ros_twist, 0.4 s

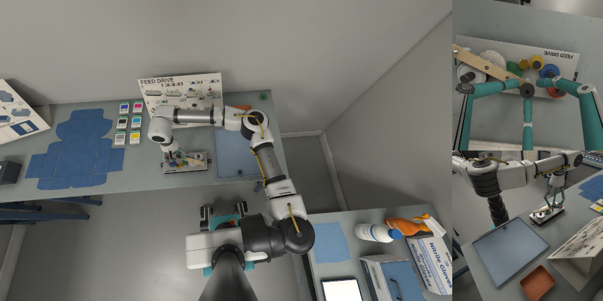R 454 202 880, 0 0 -100, 40 91 0, 32, tips 0 -22 200, 19 11 199, -19 11 199. Base. Camera 109 -9 1788, 36 -4 -93, -12 -99 0

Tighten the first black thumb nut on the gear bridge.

twist: {linear: {x: 0.000, y: 0.000, z: 0.001}, angular: {x: -0.02, y: 0.01, z: -0.17}}
gripper: {position: 0.017}
thumb: {thumb_x: 0.000, thumb_y: 0.011, thumb_z: 0.002}
index: {index_x: -0.017, index_y: -0.009, index_z: 0.000}
middle: {middle_x: 0.014, middle_y: -0.010, middle_z: 0.000}
cmd_vel: {linear: {x: 0.000, y: 0.000}, angular: {z: 0.000}}
